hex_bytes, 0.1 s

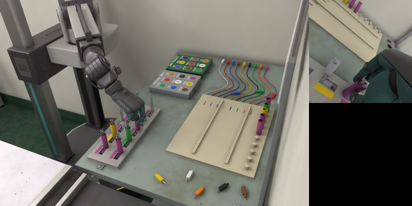R -113 650 831, 2 100 3, 89 0 -45, 14, tips 16 32 122, 24 63 123, 6 60 123, -8 29 64, -17 31 57. Base. Camera 1517, -4 57 82, 100 7 0

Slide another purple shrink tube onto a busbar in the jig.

80980B752800800800C248007D87FF80183280180083E8018007FF815800800800800800800
